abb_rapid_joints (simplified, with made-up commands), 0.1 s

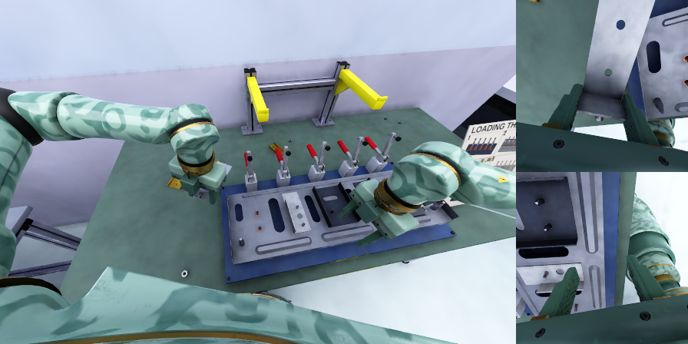R joints 78 59 -84 133 -124 98 102, 323 -191 173, -11 17 -98, -86 -52 1, 62. L joints 94 46 -96 131 -132 116 38, 333 196 198, -6 15 -99, -15 -98 -14, 50. Torso joints 362. Base. Head 10 52. Camera 132 13 591, 61 11 -79, 17 -98 0
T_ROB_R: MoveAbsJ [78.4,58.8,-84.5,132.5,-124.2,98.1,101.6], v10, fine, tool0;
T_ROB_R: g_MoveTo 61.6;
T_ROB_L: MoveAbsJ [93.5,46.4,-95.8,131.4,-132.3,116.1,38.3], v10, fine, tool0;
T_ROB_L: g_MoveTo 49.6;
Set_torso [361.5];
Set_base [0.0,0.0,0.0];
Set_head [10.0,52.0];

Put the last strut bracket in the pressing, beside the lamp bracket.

T_ROB_R: MoveAbsJ [78.4,58.9,-84.4,132.5,-124.1,98.0,101.6], v10, fine, tool0;
T_ROB_L: MoveAbsJ [89.6,37.9,-91.3,132.8,-133.7,118.2,56.1], v400, fine, tool0;
T_ROB_L: g_MoveTo 39.5;
